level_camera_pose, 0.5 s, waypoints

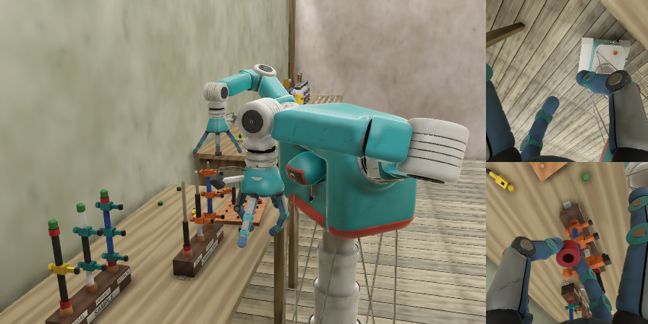R -98 410 1556, 0 100 0, 5 0 -100, 18, tips 0 -15 123, 79 0 121, 0 17 123, -85 0 118. L 28 361 791, 0 100 0, -92 0 39, 30, tips 0 22 123, 96 0 109, 0 -22 123, -96 0 108. Base. Camera 728, -1 28 96, 100 2 0
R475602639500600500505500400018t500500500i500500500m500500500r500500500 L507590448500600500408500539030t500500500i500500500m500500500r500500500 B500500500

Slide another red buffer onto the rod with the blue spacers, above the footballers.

R468595623499600500474500403003t500508496m500487494 L507590448500600500408500539031
